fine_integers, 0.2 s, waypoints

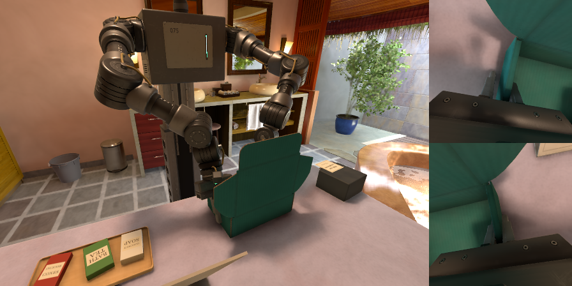R 599 -110 25, 45 -1 -89, -2 -100 0, 9. L 601 121 23, 43 -1 -90, -2 -100 1, 22. Base. Camera 983 -331 455, -82 43 -39, 47 88 -1
59865,-11004,2488,30509,-328,7286,887,60106,12078,2320,30532,-262,6986,2236,0,0,0

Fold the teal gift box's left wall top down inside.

59478,-12579,2465,30507,-227,7392,649,59757,10581,2088,30484,-203,7385,2220,4,0,-2
